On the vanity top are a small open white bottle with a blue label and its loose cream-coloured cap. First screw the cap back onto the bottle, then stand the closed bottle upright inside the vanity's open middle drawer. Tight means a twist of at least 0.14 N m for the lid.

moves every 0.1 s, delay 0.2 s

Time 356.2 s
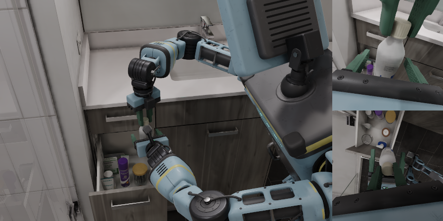C537 R481686475501600500579499561026e522639540 L479702479469527591595500532095e526665361

R498503500500501500500 L515483450
R495508501500503500500 L517481449500501500504
R488518502500506500500 L516478452
R481527503500510500500 L515476454
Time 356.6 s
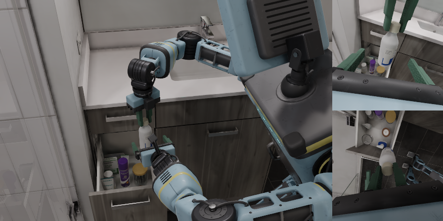C537 R480688476501600499580499559026e522640540 L486695459469526591595500532110e527652342

R475536505500513500500 L513476461500500500500
R471542506501514501500 L511479468
R470546506501515501500 L508484478
R471547505500516501500 L505490486
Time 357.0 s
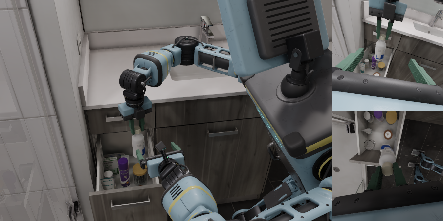C537 R470703477501600500590499545026e519646537 L491686442469526591595500532110e533643325

R474548505500516501500e492518485 L502495494
R478550504500515501500e492519483 L501498498
R482551503500512501500e494522483
R486553503500508501500e494523482
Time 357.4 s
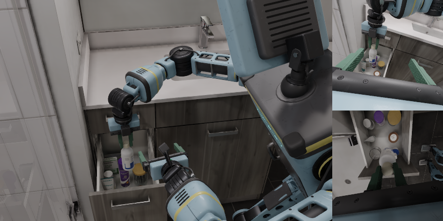C537 R459724479501600500597499523026e515655530 L493683438469526591595500532110e535642321

R490554502e495526481
R493554501
R497555500
R499555500
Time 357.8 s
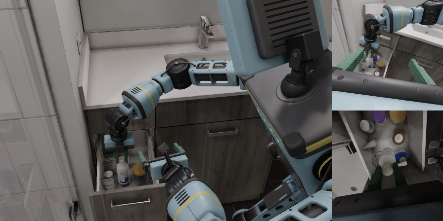C537 R454747480500600500599500516026e514666522 L493683438469526591595500532110e535642321

R500553500
R500548500
R500540500
R500532500
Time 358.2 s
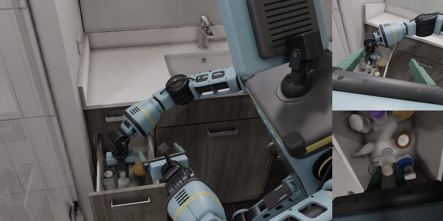C537 R454770480500600500599500516026e515678511 L493683438469526591595500532110e535642321

R500523499
R499514499
R499506500
hold
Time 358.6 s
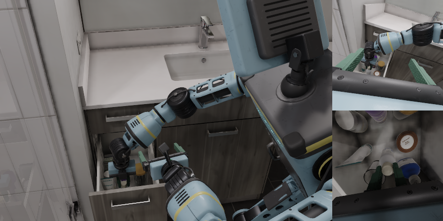C537 R454780480500600500599500516026e516685502 L493683438469526591595500532110e535642321

hold
R501500500
R500502500
R500505500
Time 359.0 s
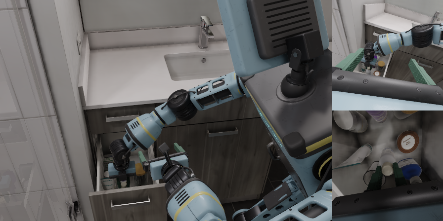C537 R454781480500600500599500516026e516685502 L493683438469526591595500532110e535642321

R500505499
R500505500
R500504500
R500505500
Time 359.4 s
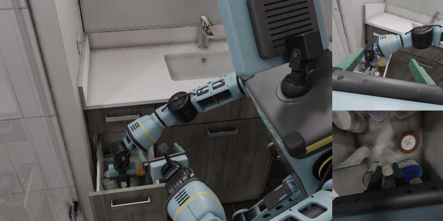C537 R454783480500600500599500516026e516686499 L493683438469526591595500532110e535642321

R499505500
R500505500
R500500500
hold
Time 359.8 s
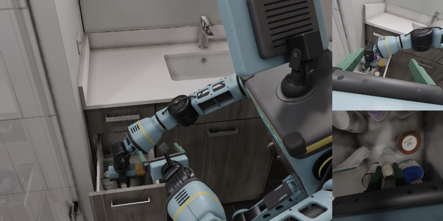C537 R454785480500600500599500516026e517688495 L493683438469526591595500532110e535642321

hold
hold
hold
hold
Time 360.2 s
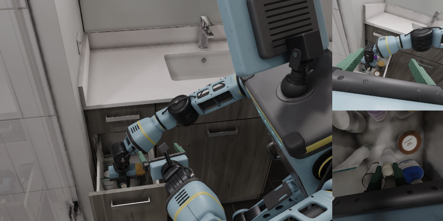C537 R454785480500600500599500516026e517688496 L493683438469526591595500532110e535642321

R500500500500500500521
hold
hold
hold
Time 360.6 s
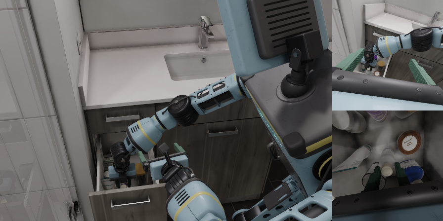C537 R454785480500600500599500516048e517687496 L493683438469526591595500532110e535642321

hold
R500495500
R500489500
R500477500
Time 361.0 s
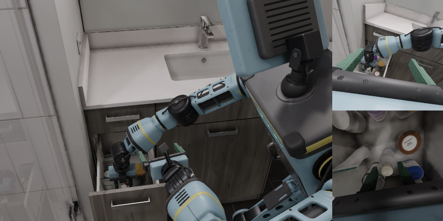C537 R454784480500600500599500516047e517687498 L493683438469526591595500532110e535642321

R500465500
R501457500
R502454499
R502453498
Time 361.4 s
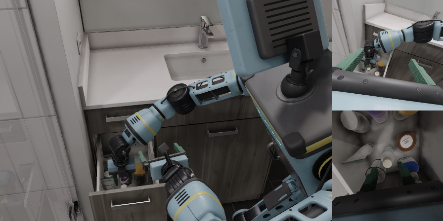C537 R454770480500600500599500516047e515679511 L493683438469526591595500532110e536642321

R503454497
R505454496
R506454495
R506457495
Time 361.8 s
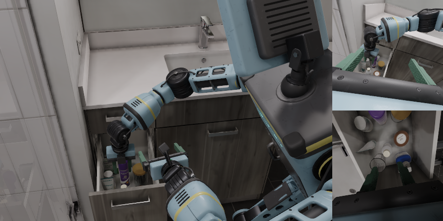C537 R455750479500600500599500516047e515668522 L493683438469526591595500532110e536642321

R506463495
R505473496
R504483497
R502492499
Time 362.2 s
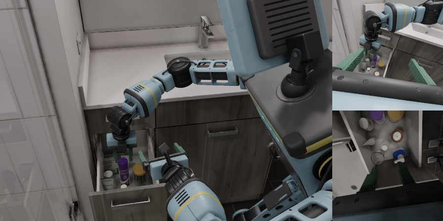C537 R458734477500600500599500516047e515661527 L493683438469526591595500532110e536642321

R500496500
hold
hold
hold
